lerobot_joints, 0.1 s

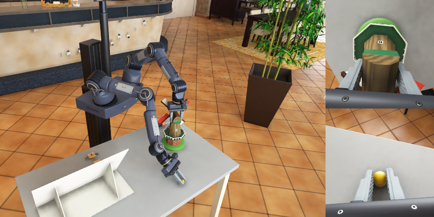R joints -5 96 -70 57 -41 -34 -97, 746 -346 18, 76 -2 -65, -3 -100 0, 21. L joints -36 68 -16 57 -3 65 164, 562 -78 198, 0 -1 -100, -73 -68 0, 51. Torso joints 579. Base. Camera 1037 -1208 1018, -38 76 -52, 88 48 5
{"right_j1.pos": -5.2, "right_j2.pos": 96.3, "right_j3.pos": -69.7, "right_j4.pos": 57.4, "right_j5.pos": -41.5, "right_j6.pos": -34.2, "right_j7.pos": -96.9, "right_grip.pos": 19, "left_j1.pos": -36.4, "left_j2.pos": 68.3, "left_j3.pos": -15.9, "left_j4.pos": 56.6, "left_j5.pos": -2.7, "left_j6.pos": 65.4, "left_j7.pos": 163.6, "left_grip.pos": 47, "t1.pos": 579.0, "forward.pos": 0.0, "left.pos": 0.0, "turn_left.pos": 0.0}

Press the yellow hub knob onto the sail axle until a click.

{"right_j1.pos": -5.2, "right_j2.pos": 96.3, "right_j3.pos": -69.7, "right_j4.pos": 57.4, "right_j5.pos": -41.5, "right_j6.pos": -34.2, "right_j7.pos": -96.9, "right_grip.pos": 0, "left_j1.pos": -36.4, "left_j2.pos": 68.4, "left_j3.pos": -15.9, "left_j4.pos": 56.5, "left_j5.pos": -2.7, "left_j6.pos": 65.5, "left_j7.pos": 163.6, "left_grip.pos": 67, "t1.pos": 579.0, "forward.pos": 0.0, "left.pos": 0.0, "turn_left.pos": 0.0}
